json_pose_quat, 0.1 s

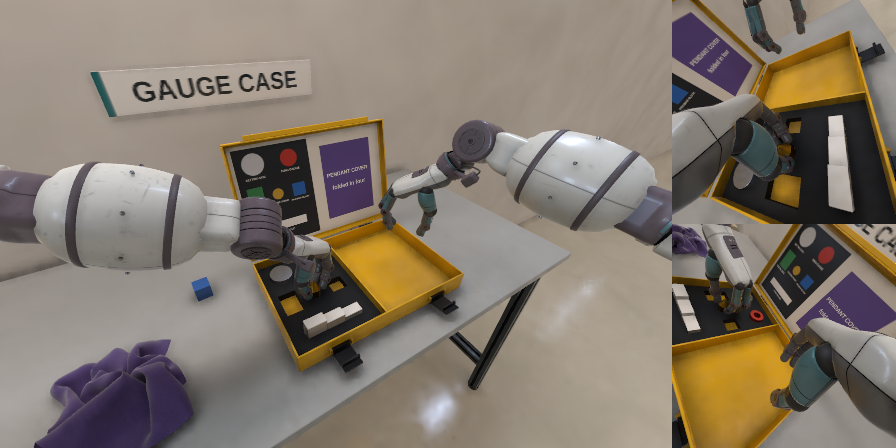R 829 -180 131, 0 -1 -100, 44 90 -1, 55, tips 22 20 153, 30 96 154, 6 96 154. L 701 49 49, -3 0 -100, -86 51 2, 22, tips 21 -37 153, 34 -79 154, 9 -79 154. Base. Head 0 35. Camera 237 -1 547, 82 0 -57, -1 -100 0
{"right": {"position": [0.829, -0.180, 0.131], "rotation": [0.000, 0.224, 0.975, -0.006], "gripper": 0.055, "thumb": [0.022, 0.020, 0.153], "index": [0.030, 0.096, 0.154], "middle": [0.006, 0.096, 0.154]}, "left": {"position": [0.701, 0.049, 0.049], "rotation": [0.011, 0.497, -0.867, -0.008], "gripper": 0.022, "thumb": [0.021, -0.037, 0.153], "index": [0.034, -0.079, 0.154], "middle": [0.009, -0.079, 0.154]}, "base": [0.000, 0.000, 0.000], "head": [-0.006, 0.605]}

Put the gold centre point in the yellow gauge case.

{"right": {"position": [0.828, -0.180, 0.132], "index": [0.030, 0.095, 0.155]}, "left": {"position": [0.701, 0.049, 0.050], "gripper": 0.023, "thumb": [0.022, -0.036, 0.153], "index": [0.034, -0.080, 0.154], "middle": [0.009, -0.080, 0.154]}}
